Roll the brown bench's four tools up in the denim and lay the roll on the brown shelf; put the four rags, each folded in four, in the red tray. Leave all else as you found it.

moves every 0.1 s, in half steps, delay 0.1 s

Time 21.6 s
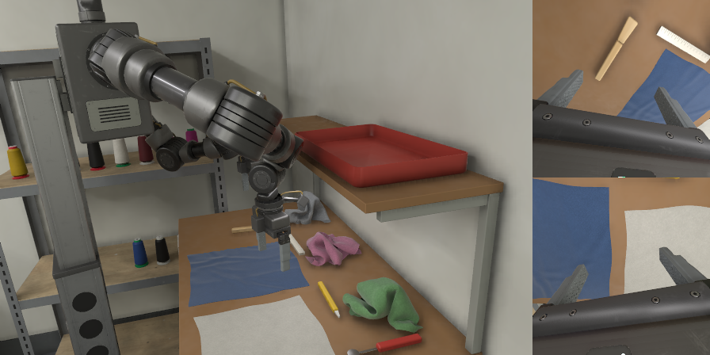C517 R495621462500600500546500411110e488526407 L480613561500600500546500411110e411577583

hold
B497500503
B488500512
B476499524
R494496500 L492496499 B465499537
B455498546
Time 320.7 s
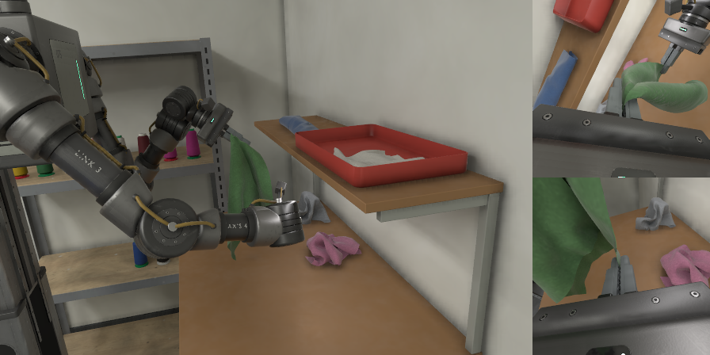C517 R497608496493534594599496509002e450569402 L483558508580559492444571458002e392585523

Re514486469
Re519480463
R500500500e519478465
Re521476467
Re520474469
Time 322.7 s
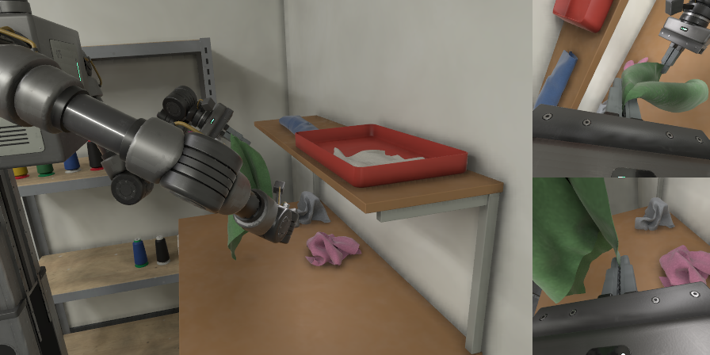C517 R496608496495536593599492508002e471541390 L483558508580559493443572460002e392585523

R488492499488504469500 L500502506516512501500e503502514
R488490497486506467500 L501502508518514501500
R490486497486506469500 L501504510518514501500
R492484495484506469500 L499502510520514500500
R495480492484508469500 L499502508520514500500e501500512
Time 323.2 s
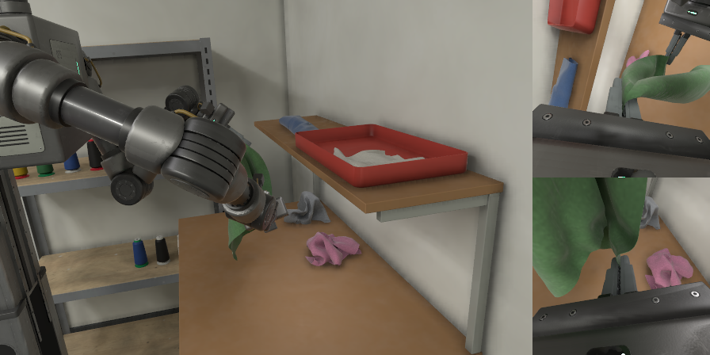C517 R493606496510545589594467506002e473535386 L483559510579561492439576478002e392585522

R497476490484510469500 L501504508520516502500e503500516
R499472486484512471500 L501506510522516502500
R499470484482514473500e508474495 L501508510522516502500
R502464480482516475500e510470497 L501508510522518502500
R506462476482516477500 L501510508524520502500
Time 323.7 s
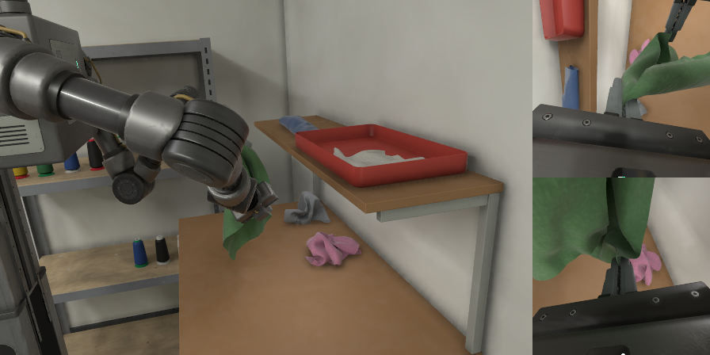C517 R493599492532553579582444504002e475529383 L483561513577564493436577502002e393585524

R508460473480516476500 L499512508526520502500
R510460471480518478500 L501514510526520502500
R510460469477520480500 L501518510526522502500
R511460465477520486500 L501520510526522502500
R511462463479520490500 L501522508526522502500
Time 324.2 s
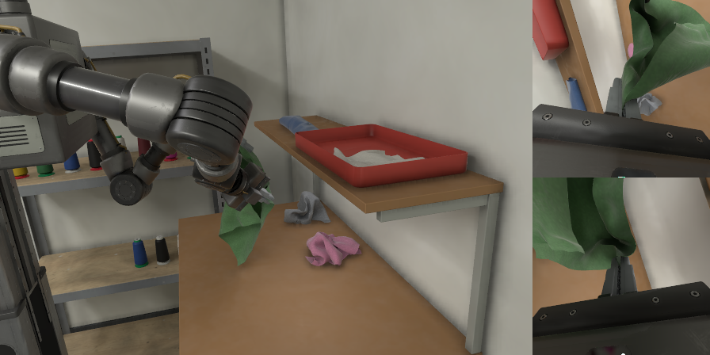C517 R495588484554558561571430504002e477521383 L484565515574567494438572532002e392586522

R511466463480520496500e516446525 L501524508526522502500
R509472461480520500500e517444541 L502526506526524502500
R507476462482518503500 L499526508526524502500
R505480462484518505500 L499528508526524502500
R499484464485518511500 L501530508528524502500
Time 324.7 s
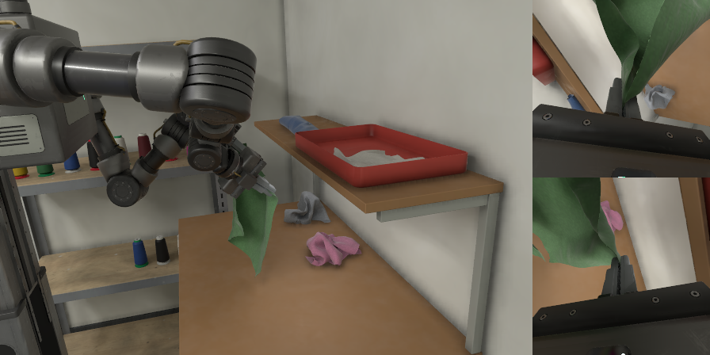C517 R497580474563565542570429505002e481509389 L484571517572569494447560560002e389586521

R494490467485516513500 L502530506526522504500
R492496475489512513500 L500524504520518504500
R493498483491508511500 L500516504512512501500
R497500490495504508500 L500506500506506500500
hold
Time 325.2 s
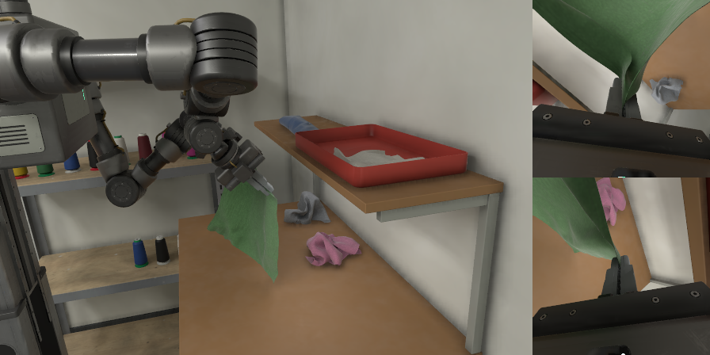C517 R496578468560574530577436504002e483500398 L484577518570572495457547577002e387587523

L500500500
hold
hold
hold
hold
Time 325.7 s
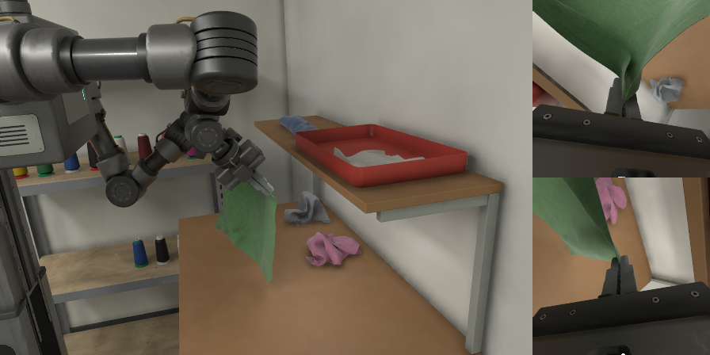C517 R496578468560575529577437504002e483499398 L484577518569572495457547577002e387587523

hold
hold
hold
hold
hold
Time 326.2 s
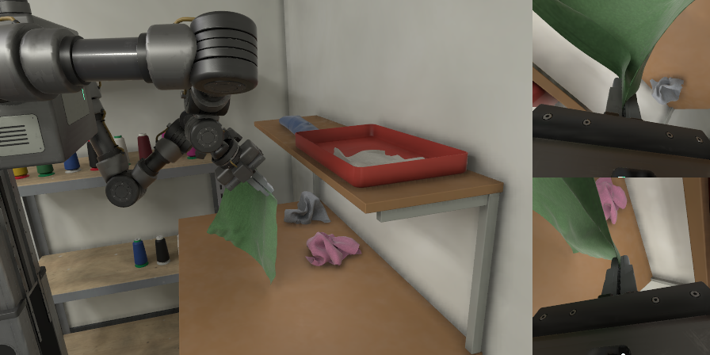C517 R496578468560575529577437504002e483499398 L484577518569572495457547577002e387587523

hold
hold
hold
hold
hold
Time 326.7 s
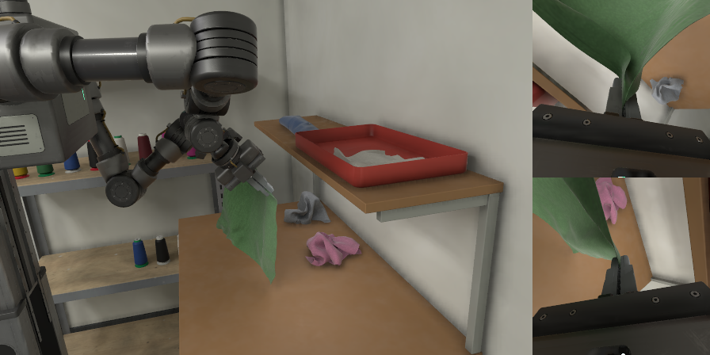C517 R496578468560575529577437504002e483499398 L484577518569572495457547577002e387587523

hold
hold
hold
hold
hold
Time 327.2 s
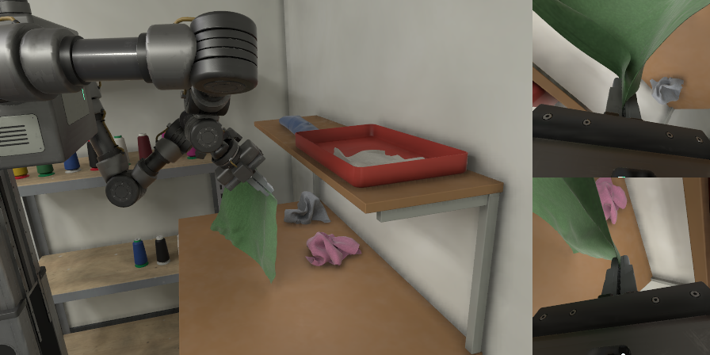C517 R496578468560575529577437504002e483499398 L484577518569572495457547577002e387587523

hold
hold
R486502497497498508500 L490500499
R472502496497498516500 L480502496500500502500
R456502493494496524500 L468504494500502504500
